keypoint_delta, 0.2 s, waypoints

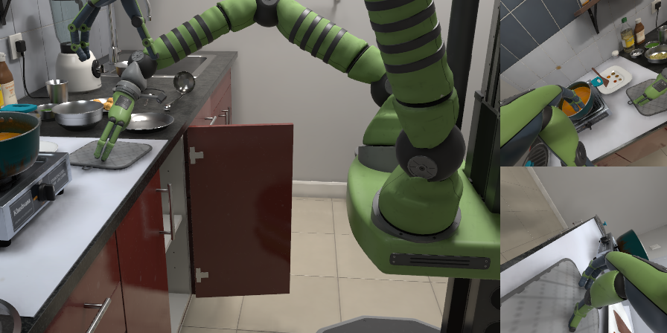R -376 478 1315, -46 88 -7, 1 -7 -100, 56, tips 15 5 146, 23 76 143, 6 77 144. L -253 183 1054, 0 100 0, 99 0 -11, 118, tips 15 27 141, 23 -110 144, 6 -110 144. Camera 1363, 0 37 93, 100 1 0

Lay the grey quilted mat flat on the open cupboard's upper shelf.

R499509501501501505501501496t501500500i502503502m500500500 L500500500
